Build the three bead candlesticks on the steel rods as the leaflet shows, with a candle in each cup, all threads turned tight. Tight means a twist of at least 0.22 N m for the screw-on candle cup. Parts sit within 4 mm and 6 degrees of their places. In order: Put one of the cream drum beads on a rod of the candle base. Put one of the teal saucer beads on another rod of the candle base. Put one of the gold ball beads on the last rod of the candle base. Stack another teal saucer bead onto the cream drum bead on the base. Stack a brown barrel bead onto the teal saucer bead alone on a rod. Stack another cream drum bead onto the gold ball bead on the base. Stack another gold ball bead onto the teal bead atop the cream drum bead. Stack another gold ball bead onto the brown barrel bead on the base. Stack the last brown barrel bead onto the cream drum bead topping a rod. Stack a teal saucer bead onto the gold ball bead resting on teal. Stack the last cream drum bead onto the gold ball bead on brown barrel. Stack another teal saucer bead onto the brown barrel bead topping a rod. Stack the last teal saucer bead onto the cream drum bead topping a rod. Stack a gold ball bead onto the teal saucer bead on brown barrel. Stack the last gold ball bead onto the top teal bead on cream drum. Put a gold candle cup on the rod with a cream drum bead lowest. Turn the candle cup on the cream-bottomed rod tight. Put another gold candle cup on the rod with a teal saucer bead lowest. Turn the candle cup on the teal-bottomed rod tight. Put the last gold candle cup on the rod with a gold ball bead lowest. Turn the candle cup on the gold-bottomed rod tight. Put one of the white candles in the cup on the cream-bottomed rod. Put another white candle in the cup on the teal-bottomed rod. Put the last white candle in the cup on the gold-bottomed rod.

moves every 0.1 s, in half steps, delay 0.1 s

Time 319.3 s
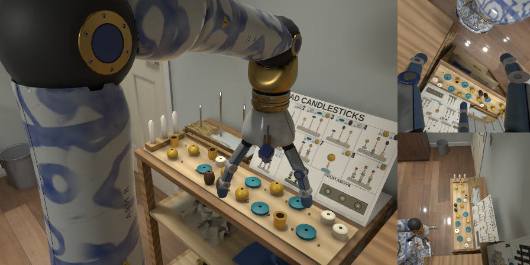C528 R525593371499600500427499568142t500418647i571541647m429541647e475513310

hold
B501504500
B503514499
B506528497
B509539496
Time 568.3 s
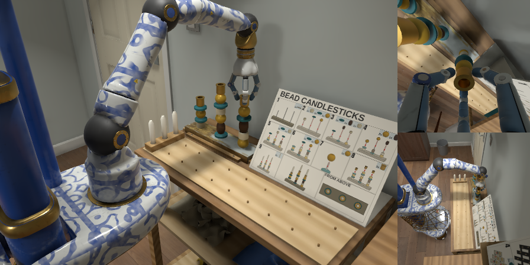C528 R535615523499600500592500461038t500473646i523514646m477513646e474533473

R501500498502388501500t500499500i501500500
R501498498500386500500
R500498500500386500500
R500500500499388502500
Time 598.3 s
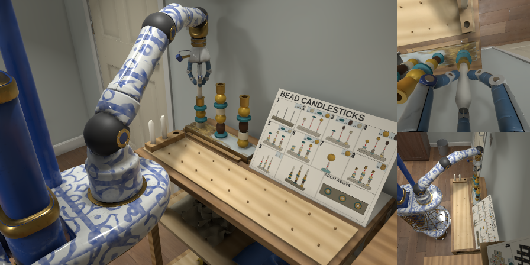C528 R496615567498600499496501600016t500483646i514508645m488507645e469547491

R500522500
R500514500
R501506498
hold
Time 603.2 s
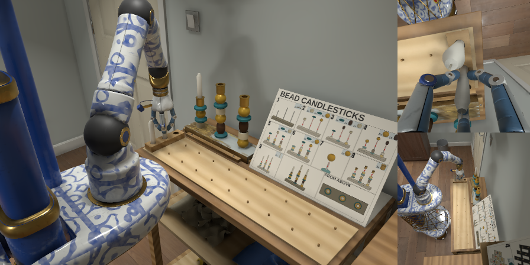C528 R458654544499600499496501600016t500483645i513508645m486508645e455535485

R500478500
R500456500
R504440500
R515432500
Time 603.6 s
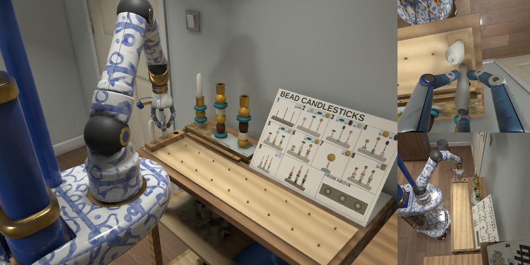C528 R458648544499600499496501600016t500483645i513508645m486508645e455532482

R532420502
R545408503
R556402504
R560402504
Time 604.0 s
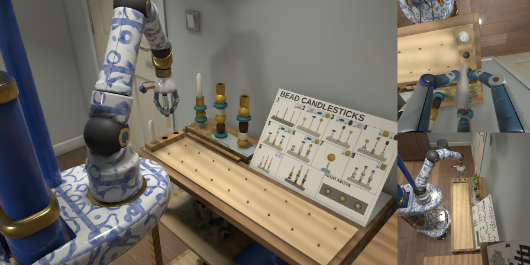C528 R465631545499600500496500600016t500483645i513508645m486508645e456527474

R565406504
R567408503
R574412501
R577414500
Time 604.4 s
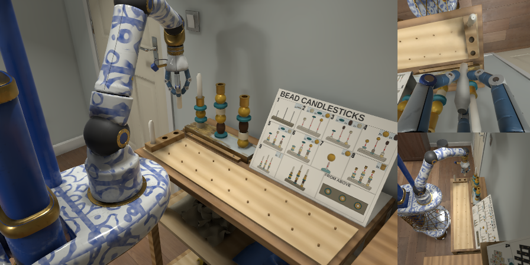C528 R477613545499600500496500600016t500483645i513508645m486508645e458525471

R581418500
R588424501
R596434498
R598446497
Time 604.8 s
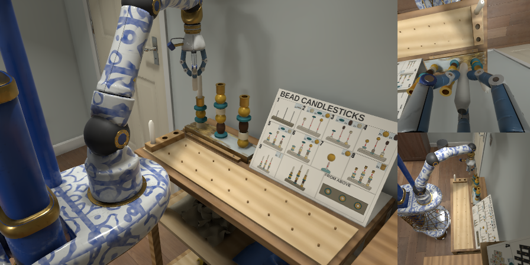C528 R496594546499600500495500600016t500483645i513508645m486508645e465528472

R590466496
R577486496
R552500498
R528508497
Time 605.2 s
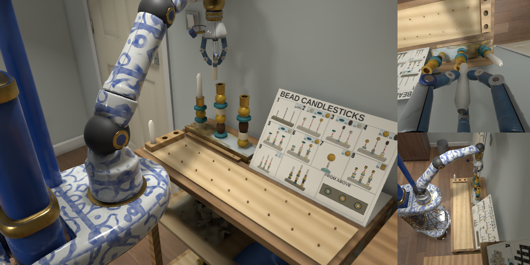C528 R512588545499600500495500600016t500483645i513508645m486508645e472534475

R510506498
hold
R502500501
hold
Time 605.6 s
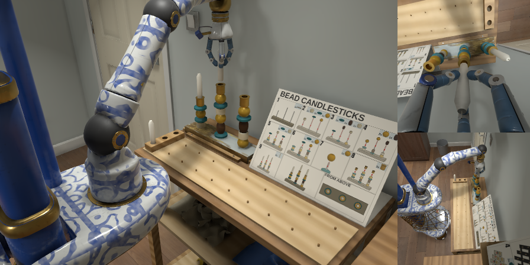C528 R516589545499600500495500600016t500483645i513508645m486508645e474535476

hold
R499506502498500499500
R499514502497500501500
R499520502497500501500
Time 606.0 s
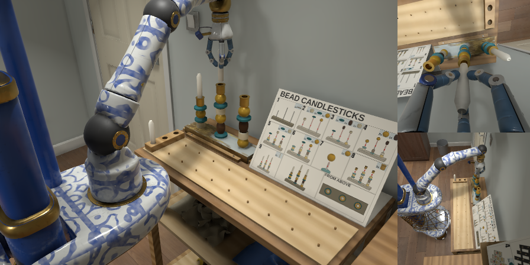C528 R516590545499600499495501600016t500483645i513508645m486508645e474536477

R499520502
R500522500
R500524500
R500524500
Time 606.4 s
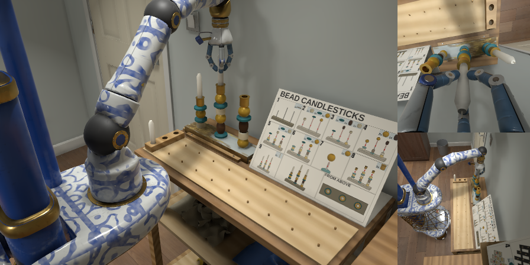C528 R516595545499600498495502600016t500483645i513508645m486508645e474536477

R498522499
R500514500
hold
hold
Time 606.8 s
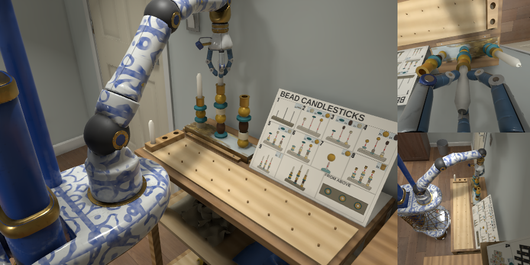C528 R516598545499600498495502600016t500483645i513508645m486508645e474536477

R500498500t500505498i494497497m505497498
Rt500502499i498499499m502499499
R500496500t500499500i501500500m499500500
R500492500t500498500i501500500m499501500
R500472500t500498500i502501500m498501500
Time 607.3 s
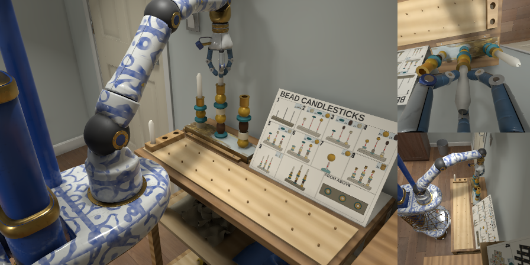C528 R516598545499600498495502600018t500482645i514508645m485509645e474536477

R500448500t500498500i502501500m498501500
R500422500t500496500i505503500m496502500
R498406499i504502501m497502501
R488414497t500497501i504502501m497502501
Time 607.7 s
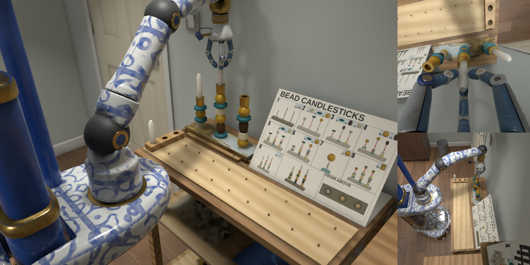C528 R516588545499600498495502600024t500479646i517510645m483510645e474537478

R478434494m498501501
R462464491t500499501m498501501
R445490490
R426520488t500499500
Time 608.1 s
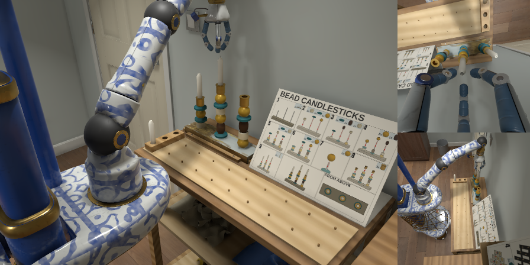C528 R512574544499600498495502600031t500476646i520511646m480512646e472537479

R416544487i501501500
R412560486
R414566486502500501500
R416572487
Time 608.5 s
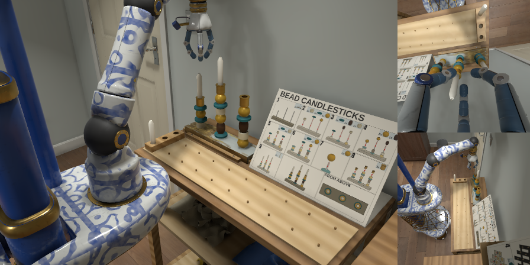C528 R493584541499600498495502600032t500475646i521512646m479512647e460524467

R417574488
R422576488
R424578489
R424580489
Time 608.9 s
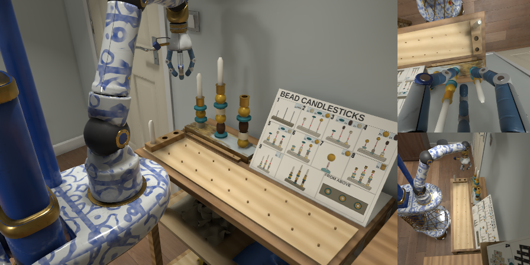C528 R476600539499600499496501600033t500475646i521512646m479512647e454521463

R425582490502500501500
R427582490
R428582489
R432582490
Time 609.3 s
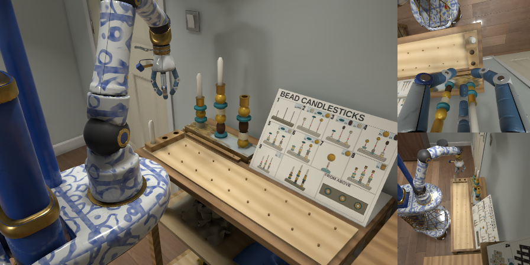C528 R460617536500600499496501600033t500475646i521512646m479512647e450521464

R438578491
R452564493
R469544495
R486524498
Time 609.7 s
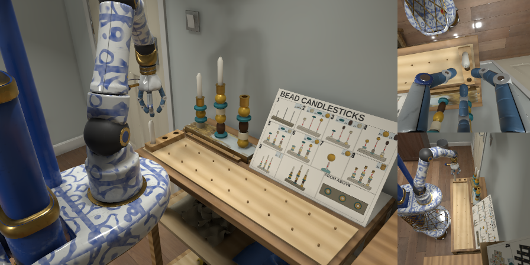C528 R449631535500600499496501600033t500475646i521512646m479512647e449522468

hold
R500500500
hold
hold
hold
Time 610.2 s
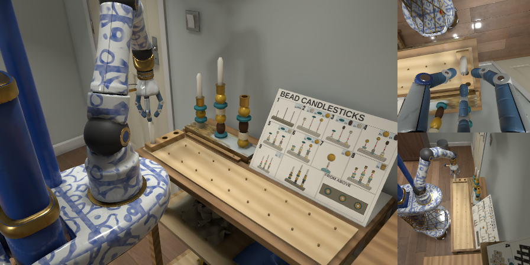C528 R448634534499600499496501600033t500475646i521512646m479512647e449523470

R500520500
R501542498
R501558498
R500558500t500503500i498499500m502499500
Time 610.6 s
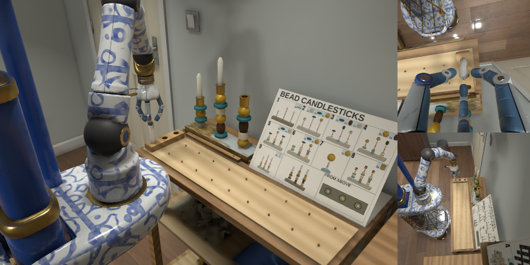C528 R448640534499600499496501600033t500475646i521512646m479512647e449524472

R500554500t500501500i499499500
R500550500t500505498i494497498m506496497
R498540499t500503500i497498500m502499500
R498530499t500502499i498499499m503498499
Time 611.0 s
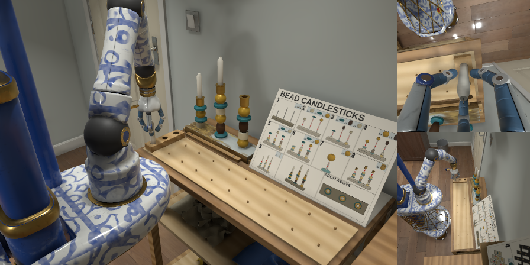C528 R448651534499600499496501600025t500479646i518511645m483510645e451529479

R501516498t500499501i501500501m499501501
Rt500501500i499499500m501499500
Rt500504499i495497498m505497498
Rt500503501i498499501m502499501
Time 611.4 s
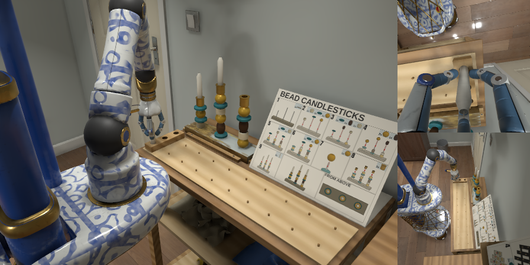C528 R448654534499600499496501600023t500480646i517510646m483509646e451530481

Rt500503501i498499501m502499501
Rt500499501i501501501m499501501
Rt500502498i497498498m504498498
Rt500505496i493496495m508496495
Rt500507496i491495495m509495495
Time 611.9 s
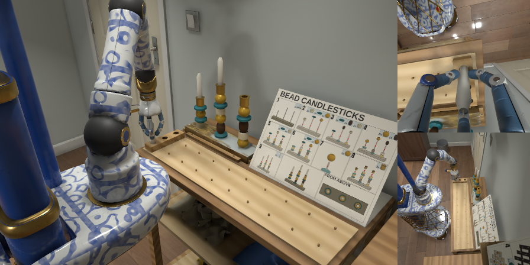C528 R448654534499600499496501600019t500482646i516509646m485508646e451530481

R500496500i491495496m509495496
R500478500t500506498
R500458500
R507446499
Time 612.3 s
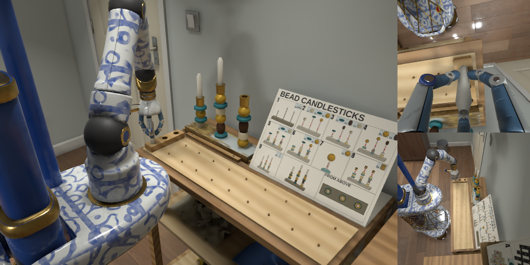C528 R448651534499600499496501600016t500483645i514508645m487507645e451528478

R516444499
R539438496500500500500
R561432493
R578428490
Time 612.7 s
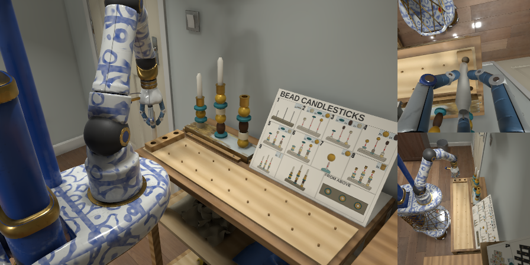C528 R453639534499600500496500600016t500483645i514508645m487507645e452524470

R585428489
R589430488
R589432488
R591432489
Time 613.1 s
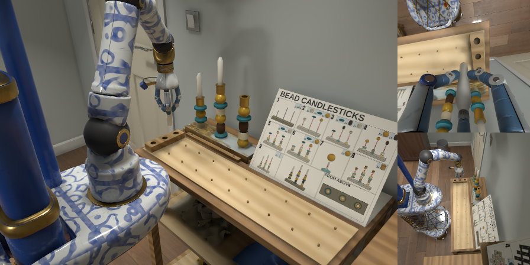C528 R471624532499600500496500600016t500483645i514508645m487507645e455521462

R592434488
R593438486
R594440487
R596442487
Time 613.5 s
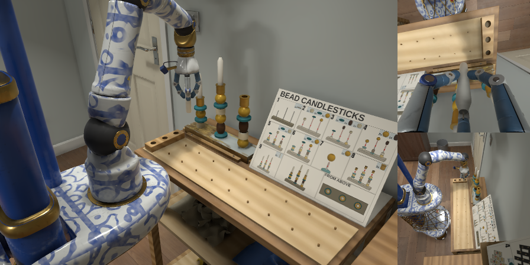C528 R488612530499600500496500600016t500483645i514508645m487507645e458520460

R599444486
R600448485
R601452483
R602458484
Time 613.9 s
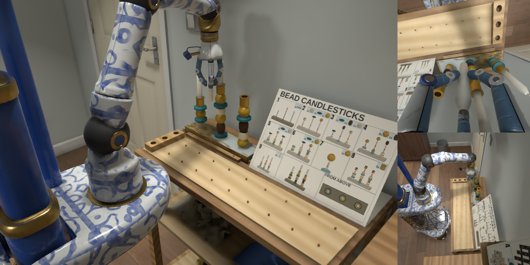C528 R508600527499600500496500600016t500483645i514508645m487507645e465523460

R602464484
R593476486
R575490486
R548500491
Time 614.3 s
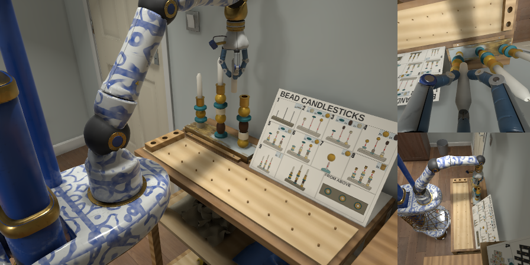C528 R531592523498600500495500600016t500483645i514508645m487507645e477530464

R525506494
R509506500
hold
hold
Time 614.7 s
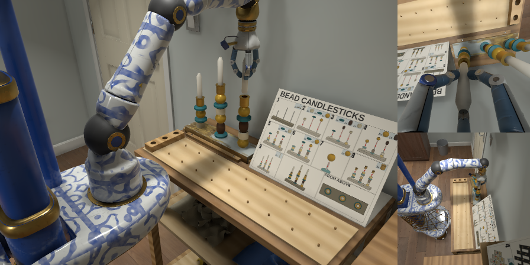C528 R536593522499600500495500600016t500483645i514508645m487507645e479531465

hold
R498506499501500498500
R499512502
R499516502
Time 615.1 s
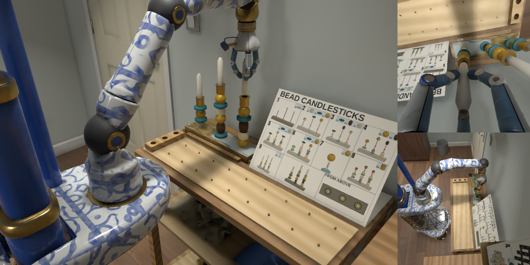C528 R536594522500600500496500600016t500483645i514508645m487507645e479531464

R500522500
R498524499
R500522500
R500524500
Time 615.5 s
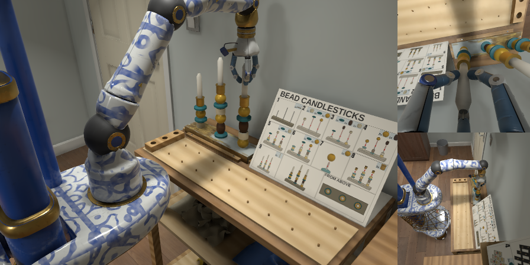C528 R535599523500600500496500600016t500483645i514508645m487507645e479531465

R500524500
hold
R500504500
hold
